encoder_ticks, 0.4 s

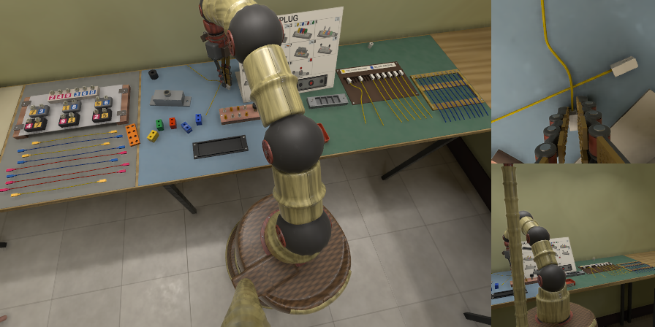R joints 8 38 21 57 -1 75 151, 711 -105 27, -21 1 -98, 36 -93 -9, 10. Torso joints 29. Base. Camera 33 161 736, 37 -20 -91, -47 -88 0
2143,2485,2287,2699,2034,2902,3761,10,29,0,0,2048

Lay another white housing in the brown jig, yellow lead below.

2141,2484,2277,2692,2034,2921,3759,7,29,0,0,2048
